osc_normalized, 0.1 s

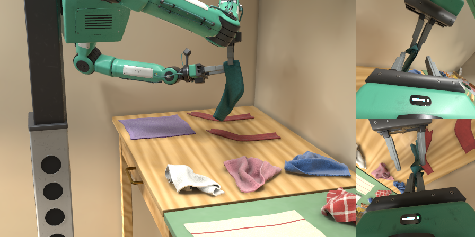R 586 134 451, 0 -16 -99, 51 85 -14, 6. L 554 140 424, 85 -50 18, -53 -78 33, 56. Base. Camera -136 -1748 846, 25 92 -30, 97 -26 0

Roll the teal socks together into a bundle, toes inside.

[-0.034, 0.018, -0.008, 0.000, 0.000, 0.000, 0.92, 0.000, 0.000, 0.000, 0.000, 0.000, 0.000, -0.03, 0.000, 0.000, 0.000]
